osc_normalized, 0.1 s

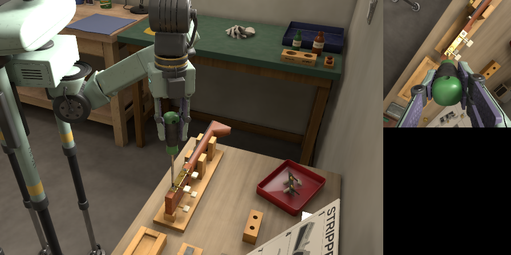R 562 -299 274, 1 -4 -100, 94 33 -1, 31. Base. Camera 626 -892 689, -3 82 -57, 100 6 3

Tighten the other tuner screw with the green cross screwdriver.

[0.000, 0.000, 0.000, 0.000, 0.000, 0.000, 0.63, 0.000, 0.000, 0.000]
